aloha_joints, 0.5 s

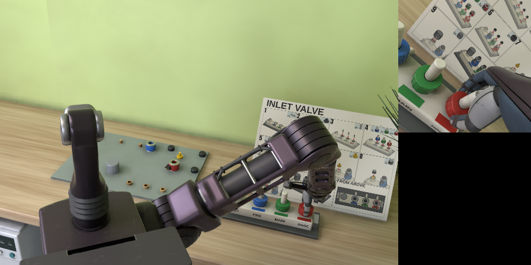R joints 16 130 -79 101 30 8 100, 218 -614 60, 0 1 -100, 81 -59 0, 32, tips 12 16 104, 20 60 105, 5 61 105, -8 34 51, -17 33 46. Torso joints 658. Base. Camera -581 62 877, 79 -33 -51, -36 -93 5
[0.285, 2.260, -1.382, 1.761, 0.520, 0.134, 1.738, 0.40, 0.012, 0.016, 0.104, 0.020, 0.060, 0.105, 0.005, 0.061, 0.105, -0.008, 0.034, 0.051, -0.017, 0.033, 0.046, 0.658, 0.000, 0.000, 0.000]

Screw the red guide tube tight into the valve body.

[-0.128, 2.338, -1.038, 1.897, 1.207, -0.506, 2.182, 0.22, 0.016, 0.039, 0.098, 0.019, 0.049, 0.102, 0.005, 0.049, 0.101, -0.008, 0.035, 0.048, -0.018, 0.034, 0.043, 0.658, 0.000, 0.000, 0.000]
